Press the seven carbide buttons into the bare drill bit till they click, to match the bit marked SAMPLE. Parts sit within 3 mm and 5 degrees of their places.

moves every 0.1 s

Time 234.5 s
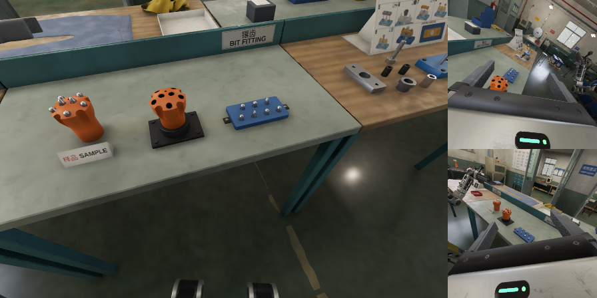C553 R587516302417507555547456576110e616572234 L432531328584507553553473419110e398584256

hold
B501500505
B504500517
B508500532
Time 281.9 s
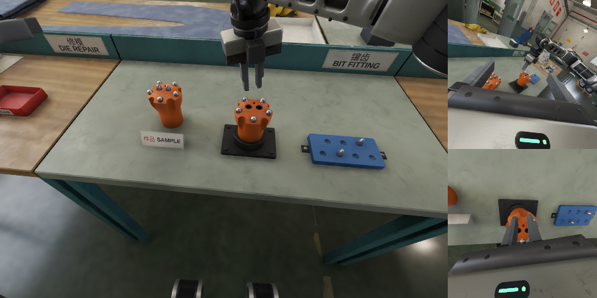C553 R519574353514599506597486517019e568522304 L432531328584507553553473419110e398584256

R548501482507504504500
R549506481508505504500
R549510481508505504500
R548512481508505504500
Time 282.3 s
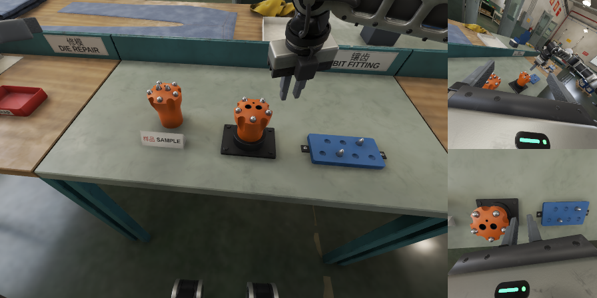C553 R540576345508598517599490509019e595523294 L432531328584507553553473419110e398584256

R547513482508505504500
R546516482509505503500e545508458
R545519482509505503500e540509455
R543523482508504504500e535509453
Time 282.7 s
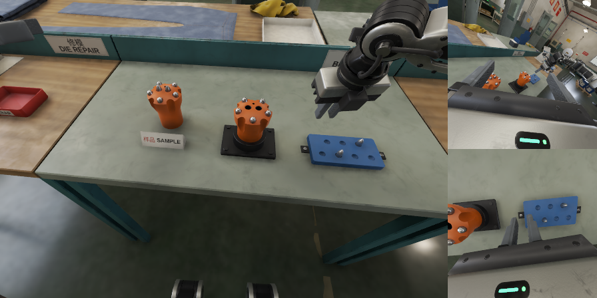C553 R560583337505595531600495501019e615528276 L432531328584507553553473419110e398584256

R540527483506504504500
R532530487506503503500
R523532490504502501500
R512526495502501500500
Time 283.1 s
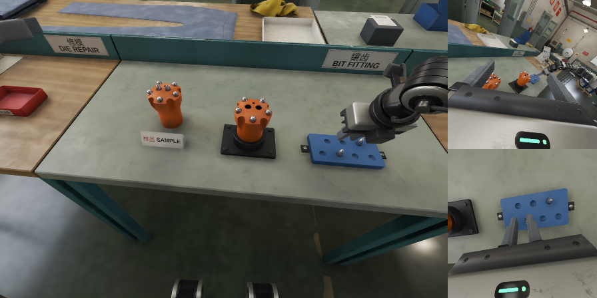C553 R574596331502592539600500496019e624532260 L432531328584507553553473419110e398584257

R504517499501501500500
R501509500
hold
hold
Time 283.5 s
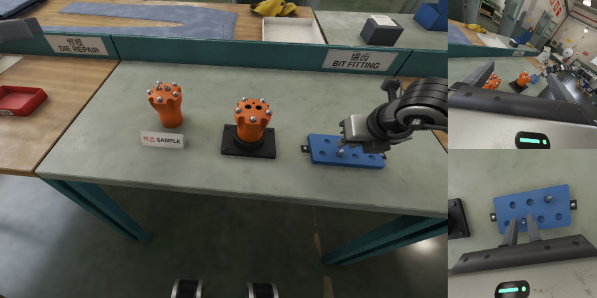C553 R576601330502592539600500495019e624534259 L432531328584507553553473419110e398584256

hold
hold
R500506501
R500513501
R500513500
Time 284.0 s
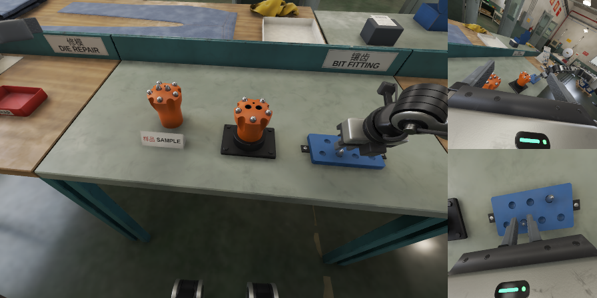C553 R576604331502592539600500495019e624534260 L432531328584507553553473419110e398584256

R500509499
R500504500
hold
hold
hold
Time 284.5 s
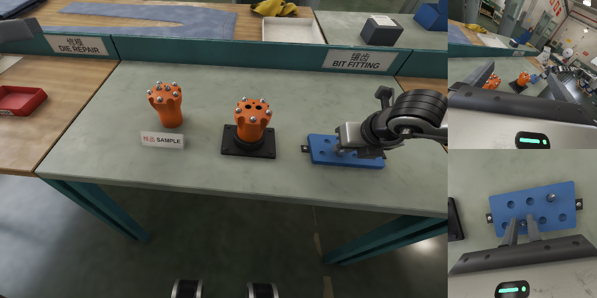C553 R576606331502592539600500495019e623535260 L432531328584507553553473419110e398584256

R500500500500500500491
hold
hold
hold
R500495500500500500497
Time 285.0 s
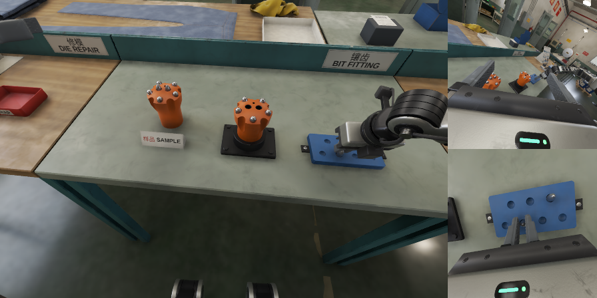C553 R576606331502592539600500495013e623535260 L432531328584507553553473419110e398584256

R500486500
R495476501500499500500
R486467503500498500500
R475464506500497500500
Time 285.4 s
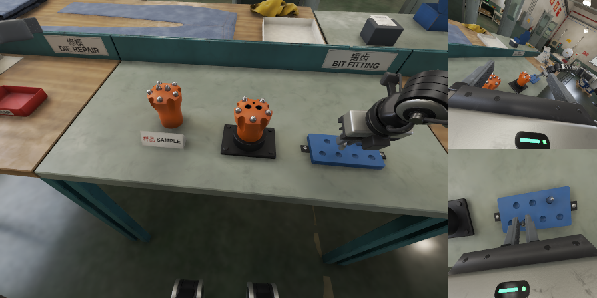C553 R574598331502592539600500496013e623533260 L432531328584507553553473419110e398584256

R465466509500497500500e488488527
R458470511500496500500
R455473512500495500500
R453476512499495500500
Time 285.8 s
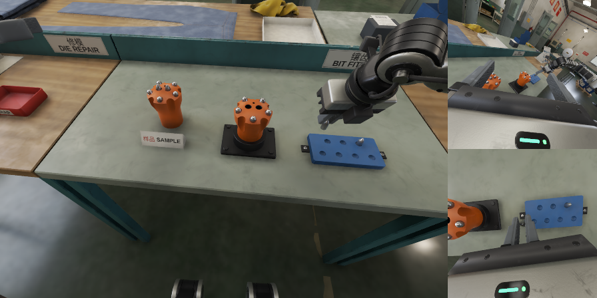C553 R556582336499592540600500503013e616528274 L432531328584507553553473419110e398584256

R452479512500495500500
R451481512500496500500e466489535
R450484512500496500500e463489533
R452487512500496501500e464492528
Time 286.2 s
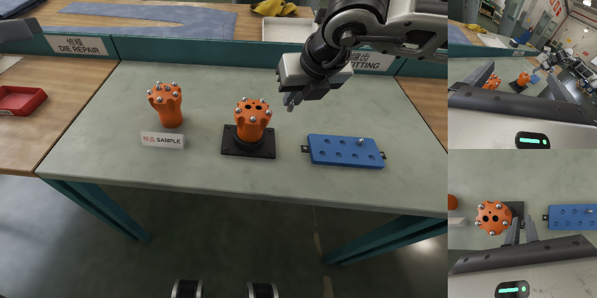C553 R534574341497592539600499509013e601524290 L432531328584507553553473420110e398584256

R457492511500497501500e466495523
R469498508501498500500
R484506504
R495509501
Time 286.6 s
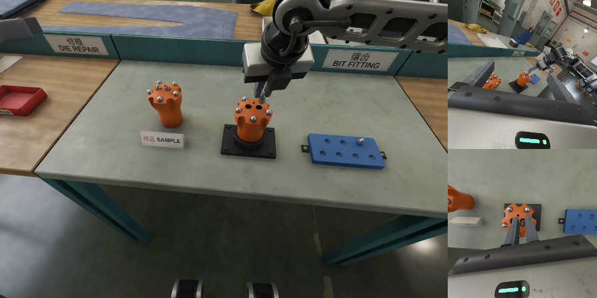C553 R520573344496592539599499513013e590523297 L432531328584507553553473419110e398584257

R499505500
hold
hold
hold
hold
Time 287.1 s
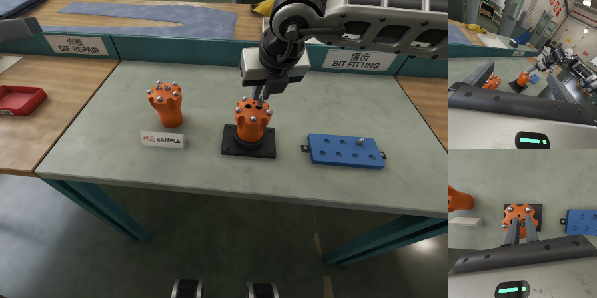C553 R520574344495592539599500513013e590524297 L432531328584507553553473419110e398584257

R500502500500500500493
R500504500500500500493
R500506500500500500493
R499507500
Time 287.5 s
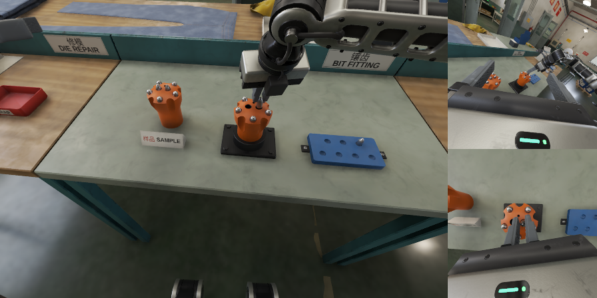C553 R520576344495592539599500513012e590525297 L432531328584507553553473419110e398584257

R499509500
R500510500
R500510500
R500510500
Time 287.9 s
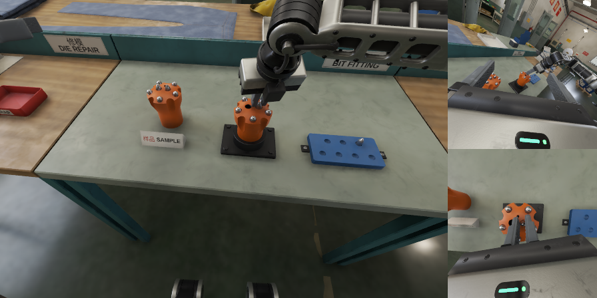C552 R520579345495592540599500513012e590526297 L432531328584507553553473419110e398584257

R500511500499500500500
R500509500
R500502500
R500496500
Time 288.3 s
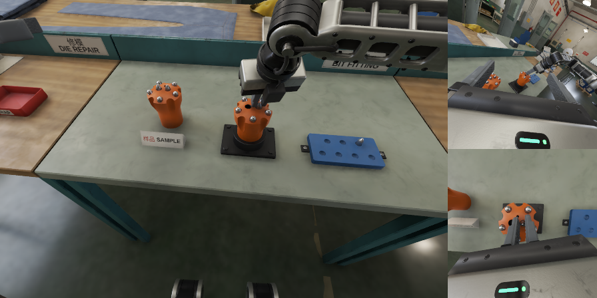C552 R520579345495592540599500513012e590526298 L432531328584507553553473419110e398584257

R500495500
R500494500
hold
hold
R500494500501500500510
